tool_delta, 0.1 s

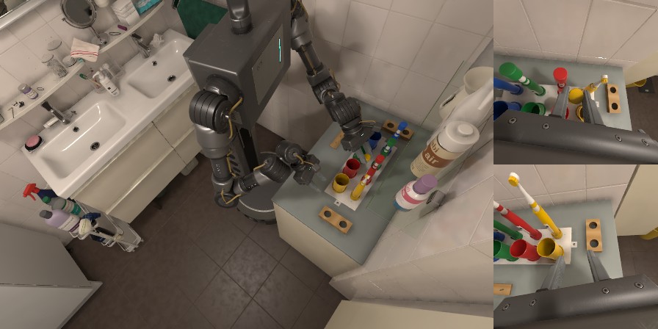R 146 935 384, 57 76 -32, -49 0 -87, 42. L 313 862 449, 42 77 -47, -75 1 -66, 25. Base. Camera 1093, -14 88 46, 99 16 0

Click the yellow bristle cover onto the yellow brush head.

R499499501500499500500 L531536502500500500490 B500500500
